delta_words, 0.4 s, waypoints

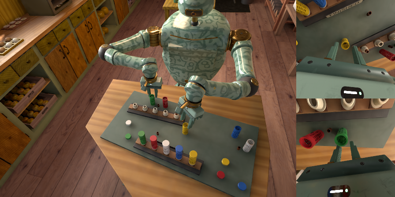R -53 756 717, 0 100 0, -98 0 19, 27. L 101 705 482, -15 98 -8, -49 0 87, 44. Base. Camera 808, -8 74 67, 99 11 0

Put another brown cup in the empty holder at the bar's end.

R down 19 L down 34 near 1 B500500500
